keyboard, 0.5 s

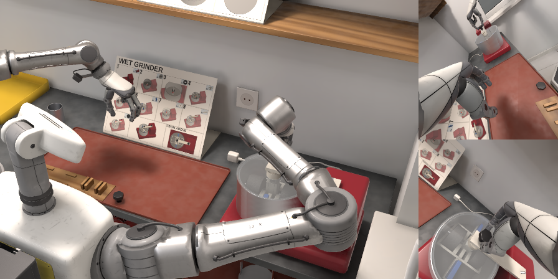R 199 932 1203, 3 100 -3, 32 2 95, 18, tips 14 24 134, 17 70 136, 7 48 68, -11 47 60. L -279 959 1447, 0 100 -1, -97 1 25, 54, tips 13 -16 134, 26 -85 136, 7 -86 136, -11 -44 71. Base. Camera 1197, 0 59 81, 100 -1 0

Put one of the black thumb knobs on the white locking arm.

R> d1 f7 s1 e11 x15
